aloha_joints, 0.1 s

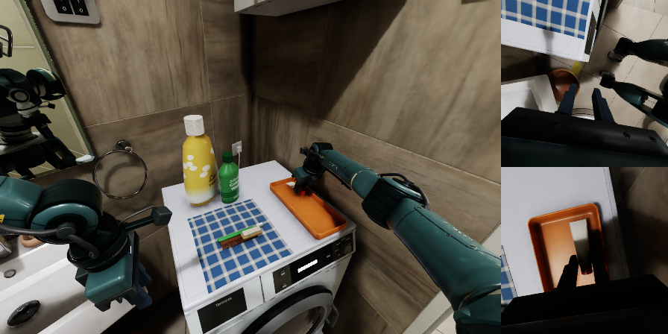R joints 72 32 -61 28 -108 66 -16, 677 -416 888, 34 6 -94, 15 -99 -1, 25. L joints 130 29 -133 124 -68 48 -8, 361 98 997, 3 -14 -99, -99 -13 -1, 30. Torso joints 418. Base. Camera 116 -27 1371, 82 -26 -51, -30 -95 0
[2.277, 0.510, -2.318, 2.166, -1.179, 0.843, -0.139, 0.27, 1.252, 0.554, -1.067, 0.495, -1.883, 1.150, -0.285, 0.23, 0.418, 0.000, 0.000, 0.000]

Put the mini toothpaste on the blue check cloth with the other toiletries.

[2.277, 0.510, -2.318, 2.166, -1.180, 0.843, -0.139, 0.27, 1.257, 0.633, -1.071, 0.690, -1.873, 1.229, -0.255, 0.20, 0.418, 0.000, 0.000, 0.000]
